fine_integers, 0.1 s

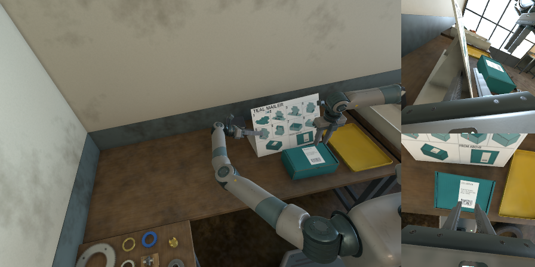R 539 -65 205, 3 0 -100, -2 -100 0, 37. L 747 171 134, -10 -96 -27, -86 -5 50, 30. Base. Camera -129 569 1101, 71 -4 -71, -17 -98 -11
53911,-6510,20516,31391,-248,432,3674,74719,17069,13353,15994,-10097,6342,3005,0,0,0

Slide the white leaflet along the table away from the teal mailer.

53946,-6456,20523,31399,-248,429,3674,74728,16988,13296,16015,-10080,6473,2306,0,1,-2
